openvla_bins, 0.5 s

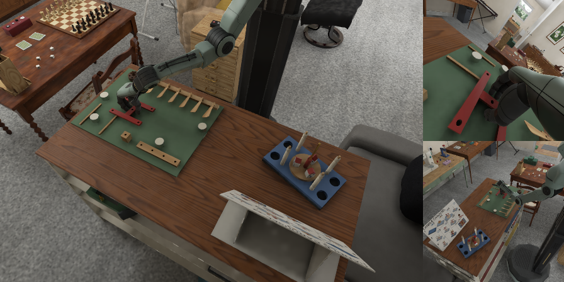R -362 -146 1238, -2 57 82, -88 -40 26, 36, tips 19 28 148, 31 83 150, 8 83 150, -13 49 80. Base. Camera 1851, 2 -57 -82

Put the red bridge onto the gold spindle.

128 128 128 128 128 128 47 128 131 128 128 124 128 128 123 128 128 128 128 128 128 128
